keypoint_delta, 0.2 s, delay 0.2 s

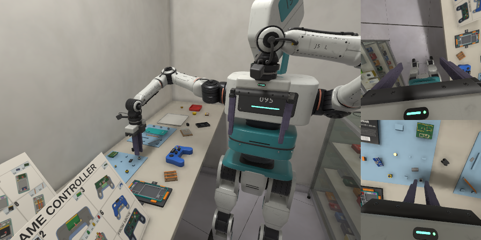R -229 554 907, 0 100 0, 32 0 95, 25. L 216 263 520, 0 100 0, -91 0 41, 128. Base. Camera 611, 0 38 92, 100 1 0

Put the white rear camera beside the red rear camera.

R499519500501500499500501499 L500500500 B500500500
